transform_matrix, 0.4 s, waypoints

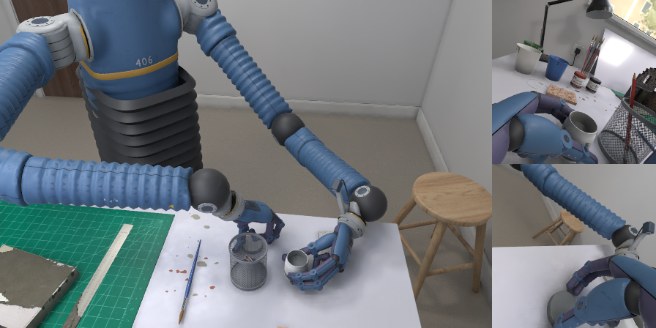R 773 -76 14, 0 1 -100, 24 97 1, 66, tips 15 1 143, 23 82 142, 6 82 142, -9 32 70. L 883 -50 24, -46 -80 -37, -86 50 -1, 42, tips 14 -20 147, 24 -75 143, 6 -79 143, -10 -36 58. Camera 1272 -468 735, -63 48 -61, 61 79 -1
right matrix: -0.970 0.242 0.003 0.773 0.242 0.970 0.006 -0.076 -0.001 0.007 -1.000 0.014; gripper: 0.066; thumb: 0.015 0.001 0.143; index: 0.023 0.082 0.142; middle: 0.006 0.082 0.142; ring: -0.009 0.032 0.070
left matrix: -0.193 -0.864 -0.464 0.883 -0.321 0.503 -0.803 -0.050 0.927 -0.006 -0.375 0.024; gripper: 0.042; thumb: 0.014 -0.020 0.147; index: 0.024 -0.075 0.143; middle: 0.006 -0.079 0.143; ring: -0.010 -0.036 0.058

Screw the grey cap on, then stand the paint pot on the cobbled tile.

right matrix: -0.970 0.242 0.000 0.772 0.242 0.970 -0.003 -0.076 -0.001 -0.003 -1.000 0.010; gripper: 0.057; thumb: 0.015 0.005 0.143; index: 0.023 0.077 0.142; middle: 0.006 0.076 0.142
left matrix: -0.191 -0.864 -0.465 0.883 -0.321 0.503 -0.802 -0.050 0.927 -0.004 -0.374 0.024; gripper: 0.027; thumb: 0.017 -0.057 0.142; index: 0.021 -0.052 0.135; middle: 0.006 -0.053 0.134
